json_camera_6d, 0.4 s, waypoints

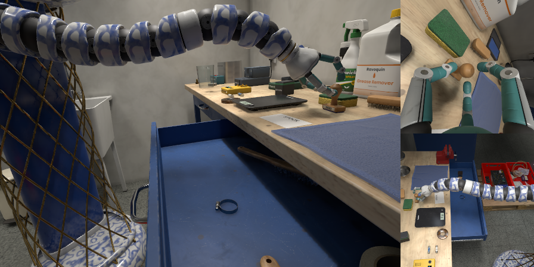R 376 -135 607, 83 54 14, 24 -12 -96, 44, tips 0 -30 146, 26 15 145, -26 15 145. Camera 319, -8 -95 -32
{"arm": {"position": [0.376, -0.135, 0.607], "rotation": [0.505, -0.834, 0.225, 0.238, -0.116, -0.964], "gripper": 0.044, "thumb": [0.000, -0.030, 0.146], "index": [0.026, 0.015, 0.145], "middle": [-0.026, 0.015, 0.145]}}

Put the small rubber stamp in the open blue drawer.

{"arm": {"position": [0.383, -0.131, 0.608], "rotation": [0.501, -0.836, 0.224, 0.238, -0.116, -0.964], "gripper": 0.050, "thumb": [0.000, -0.033, 0.147], "index": [0.029, 0.017, 0.146], "middle": [-0.029, 0.016, 0.146]}}
